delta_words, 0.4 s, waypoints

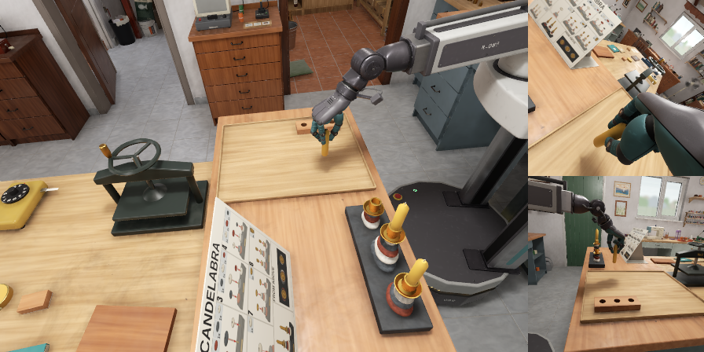R 136 569 684, 0 100 0, -95 0 -31, 12, tips 15 33 122, 23 60 122, 6 61 123, -8 28 64, -17 31 56. Base. Camera 1532, -7 72 69, 100 9 0

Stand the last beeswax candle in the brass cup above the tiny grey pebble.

R right 24 up 18 near 93 cw 7 close 12t501518493i499493498m500490496r500500499l500500501 B500500500
